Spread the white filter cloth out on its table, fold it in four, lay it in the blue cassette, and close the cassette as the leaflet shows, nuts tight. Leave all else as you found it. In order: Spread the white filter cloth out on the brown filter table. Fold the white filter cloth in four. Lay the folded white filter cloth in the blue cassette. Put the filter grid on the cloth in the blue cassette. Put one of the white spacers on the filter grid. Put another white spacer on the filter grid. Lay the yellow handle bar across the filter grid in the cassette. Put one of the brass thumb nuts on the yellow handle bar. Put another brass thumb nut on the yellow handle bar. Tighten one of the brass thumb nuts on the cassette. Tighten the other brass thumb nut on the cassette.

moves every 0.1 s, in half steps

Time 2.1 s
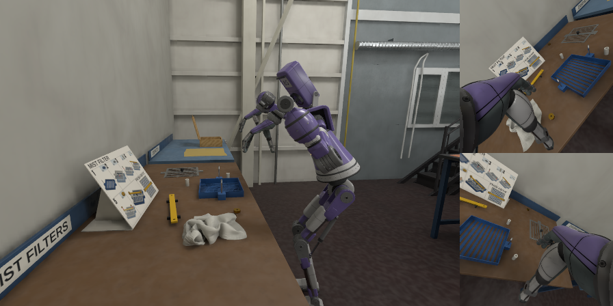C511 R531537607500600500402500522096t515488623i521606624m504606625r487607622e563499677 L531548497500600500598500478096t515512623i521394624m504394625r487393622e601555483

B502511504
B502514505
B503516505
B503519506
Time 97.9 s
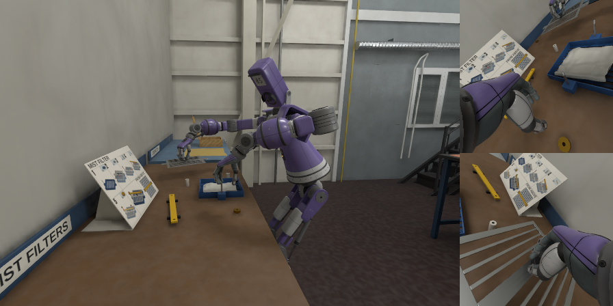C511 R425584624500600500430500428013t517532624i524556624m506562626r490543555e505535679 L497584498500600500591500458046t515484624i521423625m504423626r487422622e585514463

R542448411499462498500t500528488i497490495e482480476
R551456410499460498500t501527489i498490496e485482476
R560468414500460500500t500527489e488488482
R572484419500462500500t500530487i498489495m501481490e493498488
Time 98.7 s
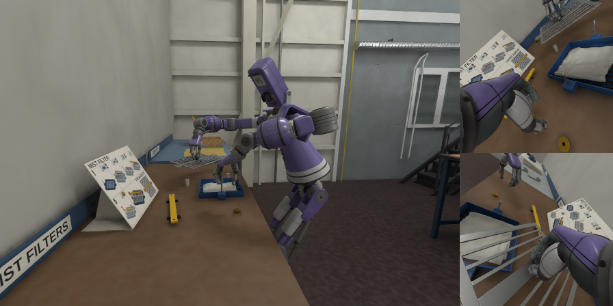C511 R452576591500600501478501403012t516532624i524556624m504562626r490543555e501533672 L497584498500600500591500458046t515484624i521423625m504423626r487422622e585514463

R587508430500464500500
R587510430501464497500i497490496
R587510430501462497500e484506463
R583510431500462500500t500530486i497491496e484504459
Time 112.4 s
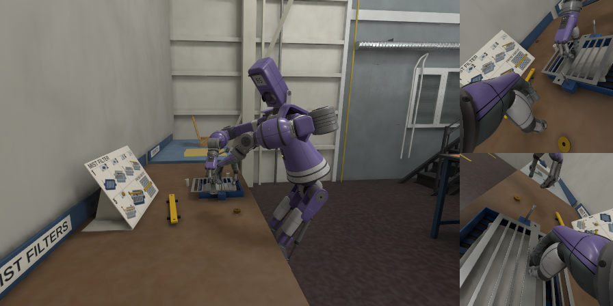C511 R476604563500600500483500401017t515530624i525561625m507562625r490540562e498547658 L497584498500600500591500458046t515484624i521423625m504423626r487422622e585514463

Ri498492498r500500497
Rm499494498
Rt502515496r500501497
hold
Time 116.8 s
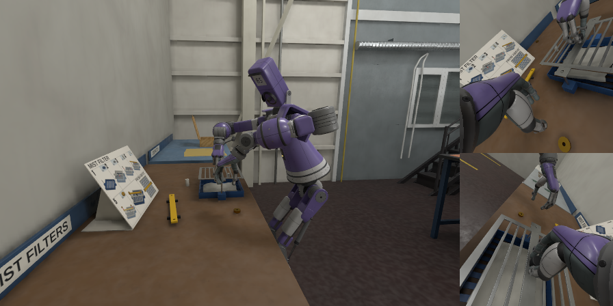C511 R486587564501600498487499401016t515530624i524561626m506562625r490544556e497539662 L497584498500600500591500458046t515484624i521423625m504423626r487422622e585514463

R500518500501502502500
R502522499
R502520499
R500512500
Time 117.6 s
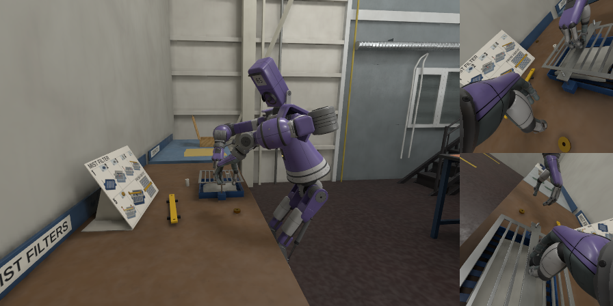C511 R486592564501600499486499401016t515530624i524561626m506562625r490544556e498542662 L497584498500600500591500458046t515484624i521423625m504423626r487422622e585514463

R500506500
R500518500
R501530502
R501538502e503514501
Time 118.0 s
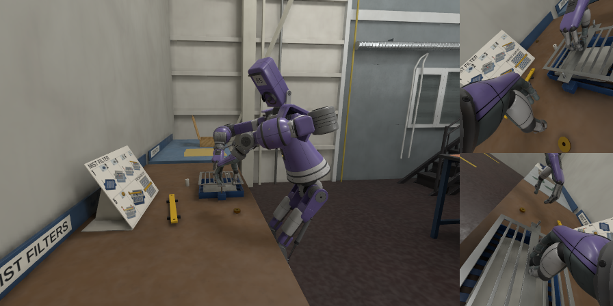C511 R486595564501600499486499401016t515530624i524561626m506562625r490544556e498544662 L497584498500600500591500458046t515484624i521423625m504423626r487422622e585514463

R503540501e504516500
R500538500e504518498
R500528500e504514500
R500520500e502510499
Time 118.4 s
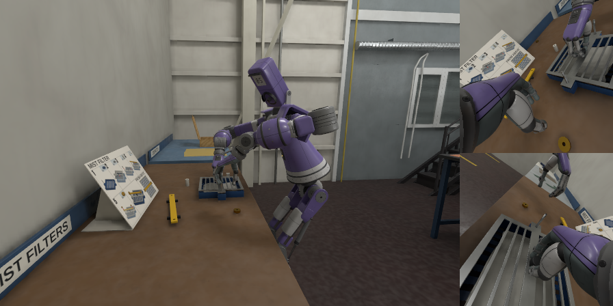C511 R486603564501600499486499401016t515531624i524561626m506562625r490544556e499547661 L497584498500600500591500458046t515484624i521423625m504423626r487422622e585514463

R500508500e503504501
Re501502502
hold
hold
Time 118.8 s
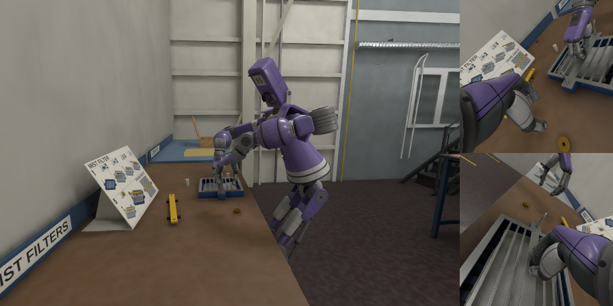C511 R486604564501600499486499401016t515530624i524561626m506562625r490544556e499548661 L497584498500600500591500458046t515484624i521423625m504423626r487422622e585514463

hold
Lt500503501i500496501m500498500r500501499
Lt500512501i501487502m501491501r500514494
Lt500521500i502478500m502481501r501531478
Lt500523498i502478498m502476500r502533459
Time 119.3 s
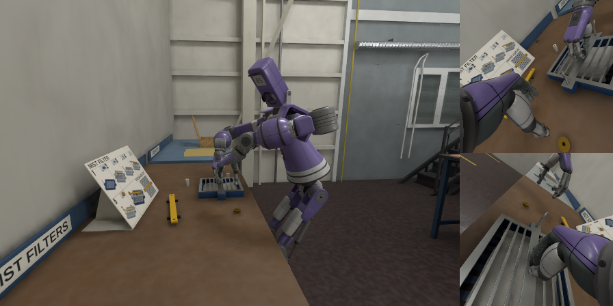C511 R486604564501600499486499401016t515530624i524561626m506562625r490544556e499548661 L497584498500600500591500458078t515500625i522405627m505409627r487447607e585514463

Lt500517498m502481499r503519456
Li501493498r501507472
hold
Lr500501494
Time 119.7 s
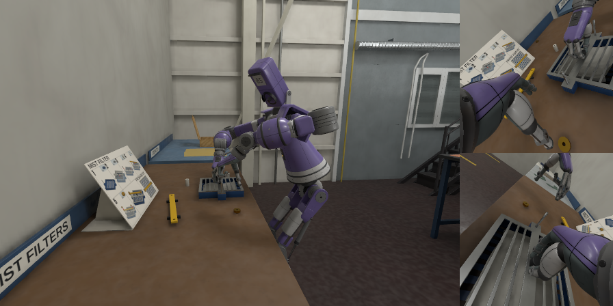C511 R486604564501600499486499401016t515530624i524561626m506562625r490544556e499548661 L497584498500600500591500458096t515512623i524394624m507394626r490460570e585514463

Rt502515495i498491497m500494498 Lt500495501i500505501m500501499
Rt501506498i499496499m500498499 Lt500487501i500511501m500507499
Rt500499500i500501500m500501500 Lt500484501i500515501m500511500
Rt500499500i500501500m500501500 Lt500486500i500512500m500513500
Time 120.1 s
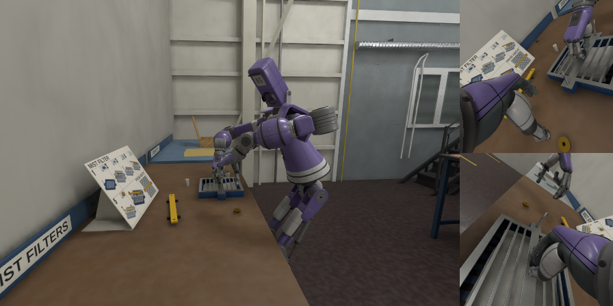C511 R486604564501600499486499401019t514529624i524562626m506563625r490544556e499548661 L497584498500600500591500458077t515498624i524408625m507403625r490460566e585514463

Rt500499500i500502500m500502500 Lt500487500i500512500m500512500
Rt500498500i500502500m500502500 Lt500486500i500512500m500512500
Rt500496500i500505500m500504500 Lt500493500i500512500m500512500
Rt500491500i500511500m500510500r500498504 Lt500496500i500505500m500512500
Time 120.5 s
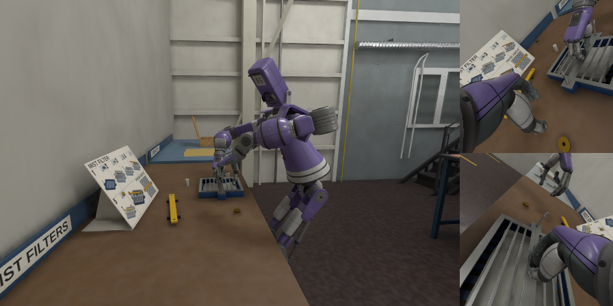C511 R486604564501600499486499401026t514526624i524566626m506567625r490544556e499548661 L497584498500600500591500458049t515485624i524423625m506419625r490460566e585514463

Rt501491500i500511499m500510500r500499505 Lt500497500i500504500m500505500
Rr500499505 Lt501500500i500501500
Rr500499505 Lt501487498i500509499m500506499r500499498
Rr500499505 Lt500499500i500501500m500502500r500499500
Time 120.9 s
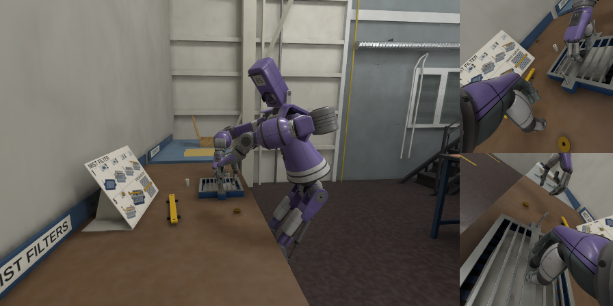C511 R486604564501600499486499401042t515518624i524576625m506575625r490541563e499548661 L497584498500600500591500458036t515478623i524428625m506426625r490460565e585514463

Rr500499504 Lr500500501
hold
Rr500499501
L500498500i500499500
R500498500
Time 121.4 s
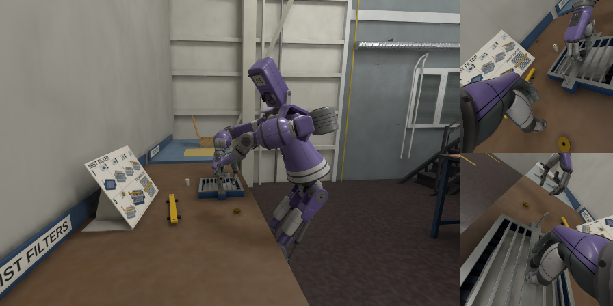C511 R486604564501600499486499401043t515518624i524576625m506575625r490540566e499548661 L497584498500600500591500458041t515482624i524425625m506425625r490460566e585514463

R500492500 L490500515
R500482500 L477504533500502500500
R500468500 L458510557500506500500
R500458500 L444510572500508500500
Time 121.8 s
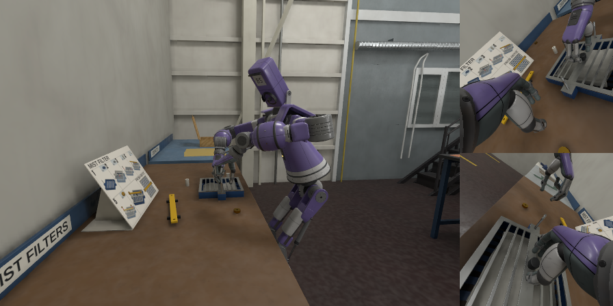C511 R486600564501600499486499401043t515518624i524576625m506575625r490540566e499546661 L492585505500600500590500456042t515482624i524425625m506425625r490460566e580524462

R500456509 L436510583500508500500
R503460521 L435510588500508500500
R509476541 L435510590500508500500e396598548
R513492557 L435510590498508501500
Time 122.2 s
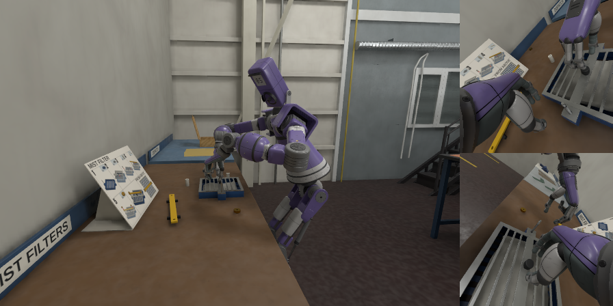C511 R487593568500600499486499401043t515518624i524576625m506575625r490540566e499542666 L479587522500600500587500451042t515482624i524425625m506425625r490460566e561551468

R514500567500502500500 L433510589498508501500
R514502567e532488562 L436510588500508500500
R514502567 L436510588501508502500
R514500567 L436510588501508502500
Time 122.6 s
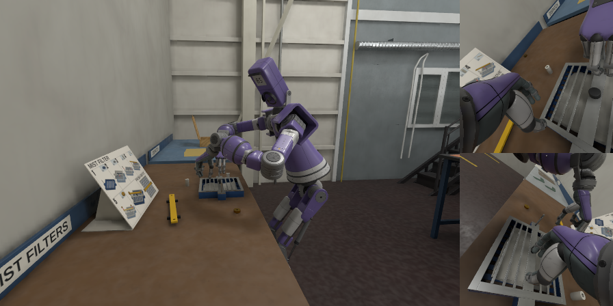C511 R490593582500600499485499401043t515518624i524576625m506575625r490540566e506540679 L466589540501600500584500446042t515482624i524425625m506425625r490460566e541561481

R514502567502500499500 L437512585500506500500
R514502567 L436510588500508500500
R514502567 L436510588499508503500
R514502567502502499500 L435510586499508503500
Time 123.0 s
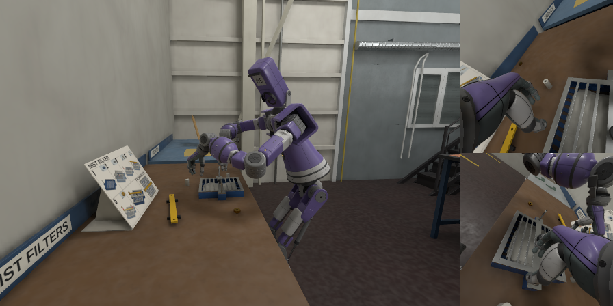C511 R493593595500600499485499401043t515518624i524576625m506575625r490540566e515539691 L453591558501600500581499442042t515482624i524425625m506425625r490460566e526564497

R514502567 L435512588501508502500
R513504566 L435512586501508502500
R511514562 L440522581501506502500
R510526552 L445532571501506502500
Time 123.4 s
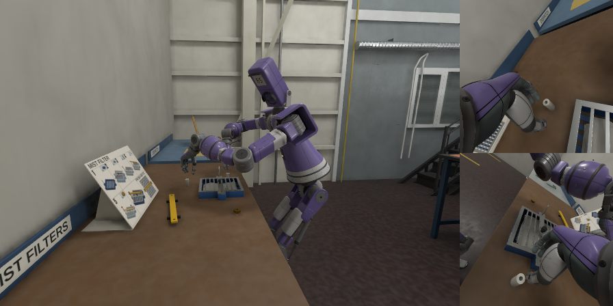C511 R495594607500600500484500401043t515518624i524576625m506575625r490540566e527537700 L441593573501600500578499437042t515482624i524425625m506425625r490460566e514562515

R507522530 L465528544
R502510512 L485514518
hold
hold
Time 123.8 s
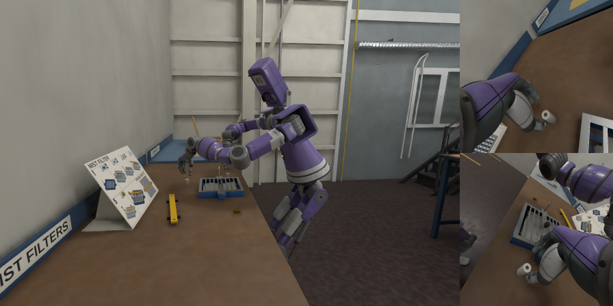C511 R496597613500600500484500401043t515518624i524576625m506575625r490540566e530537702 L435597581501600500577500436042t515482624i524425625m506425625r490460566e512562522

hold
R500500500
R500506500 L500508500
R502524499 L500524500
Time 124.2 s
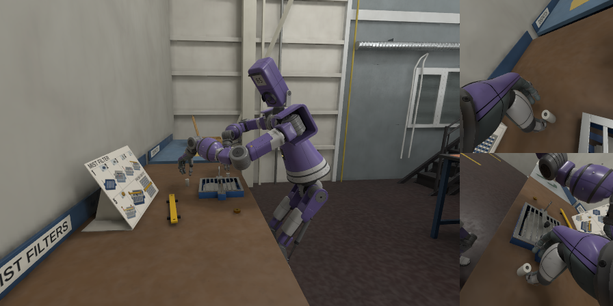C511 R496598613500600500484500401043t515518624i524576625m506575625r490540566e530537702 L435598581500600500577500436042t515482624i524425625m506425625r490460566e512562522

R503540501 L498540501
R501544502e495510496 L497542499
R498538501 L500538500
R500536500 L500538500
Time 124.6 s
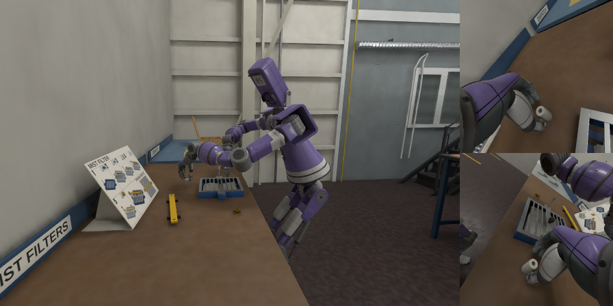C511 R496606613501600500484500401043t515518624i524576625m506575625r490540566e529539701 L435606581500600500577500436042t515482624i524425625m506425625r490460566e513565523

R500532500 L500530500
R500518500 L500518500
R500506500501500502500
hold
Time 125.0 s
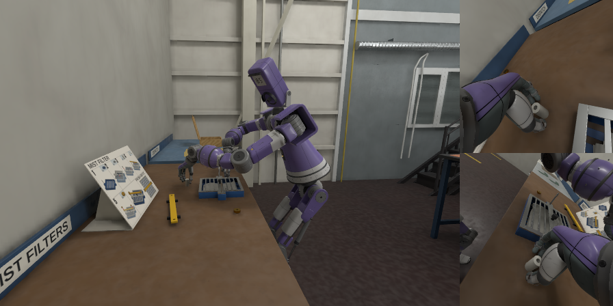C511 R496610613500600500484500401043t515518624i524576625m506575625r490540566e529541701 L435610581500600500577500436042t515482624i524425625m506425625r490460566e514567524

hold
Rt500505500i499496500m501496500 Lt500496500i500505500m500504500
Rm501495500 Lt500495500m500505500
Rt500505500i500496500m500495500 Li500505500m500505500
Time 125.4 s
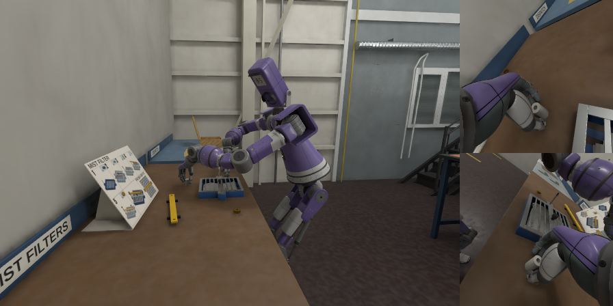C511 R496610613500600500484500401036t515521624i524573625m507572625r490540566e529541701 L435610581500600500577500436036t515479624i524428625m506428625r490460566e514567524

Rt500504500i500496500m500495500 Lt500496500i500505500m500505500
Rt500504500m500495500 Lt500497500i500505500m500505500
Rt500504500i500497500m500495500 Lt500497500i500505500m500505500
Rt500504500i500496500m500495500 Lt500496500i500505500m500505500
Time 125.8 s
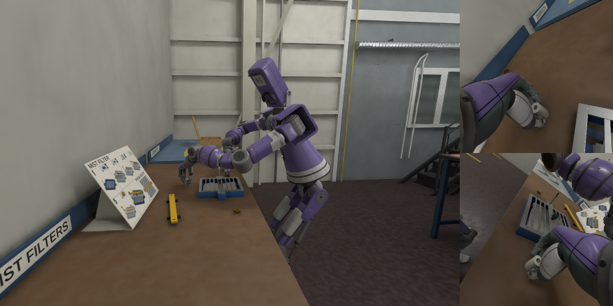C511 R496610613500600500484500401028t515525624i524569625m506567625r490540566e529541701 L435610581500600500577500436027t515475624i524434625m506433625r490460566e514567524

Rt500504500m500495500 Lt500496500i500505500m500505500
Rt499504500i500496500m500495500 Lt500496500i500505500m500505500
Rt499504500i500496500m500495500 Lt500496500i500505500m500505500
Rt499500500m500499500 Lt500501500i500502500m500505500
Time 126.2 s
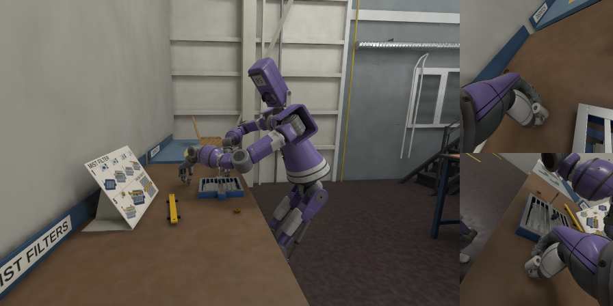C511 R496610613500600500484500401019t515529625i524565625m506562626r490540566e529541701 L435610581500600500577500436017t515471624i524439626m506439625r490460566e514567524

Rt500499500i500496501 Lt500499500m500501500
R500500500i500496500m500501499 Lt501493499i499504499m500502499r500500499
Ri500495500 Lt501486497i499506498m500503498r500500497
Ri500496500 Lt501484495i499508497m499506497
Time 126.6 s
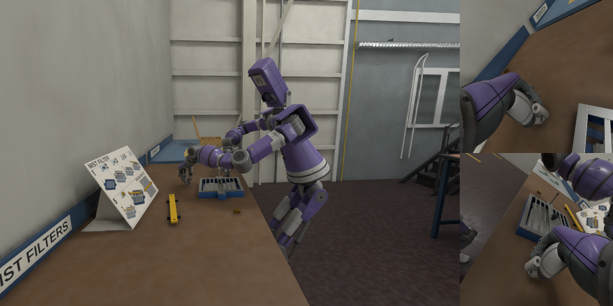C511 R496610613500600500484500401018t515528625i524560626m506562625r490540566e529541701 L435610581500600500577500436015t515471625i524440626m507441625r490460565e514567524

Rt501507498i500498499m500497499 Lr500500497
Rt501510498i499498499m500496499r500500497 Lt501485496i498509497m499508497r500500497
Lt502485496
Rt500509498i499496498r500500497 Lr500500497
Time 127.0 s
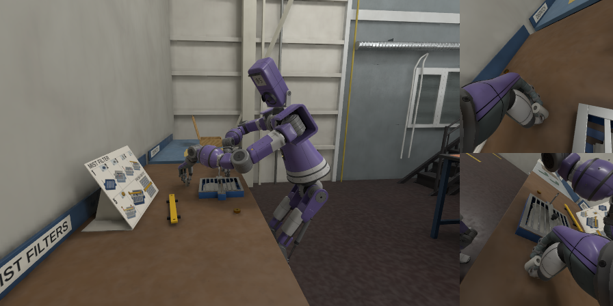C511 R496610613500600500484500401015t515530624i524560626m507561625r490540564e529541701 L435610581500600500577500436013t515470624i524441625m506442625r490460561e514567524

Rt500509498i499494498m499496499r500500497
Rt501510497m499495498 Lm500506497r500499497
Rr500500497
Rr500501497
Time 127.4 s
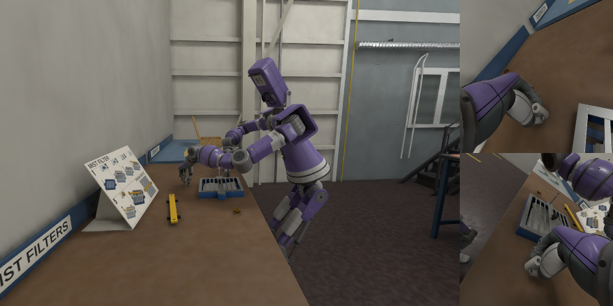C511 R496610613500600500484500401015t515531624i524560625m506560625r490540561e529541701 L435610581500600500577500436013t515470624i523441626m506442625r490459558e514567524

Lr500499498
hold
Rr500501498
hold
hold
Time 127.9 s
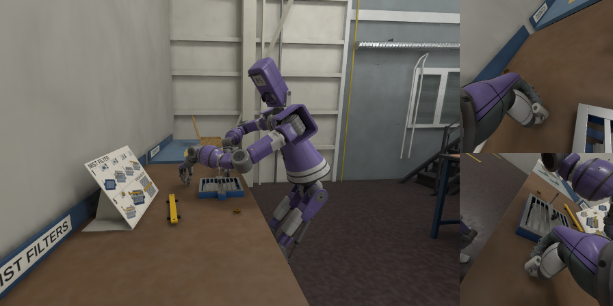C511 R496610613500600500484500401014t515531624i524560625m506560625r490542557e529541701 L435610581500600500577500436013t515470624i523441626m506442625r490458556e514567524

R500484500t500509497r500501499 L502478499e495486491
R499468498 L506456494
R493450492500502500500 L528440473
R488444486500506500500 L553446451
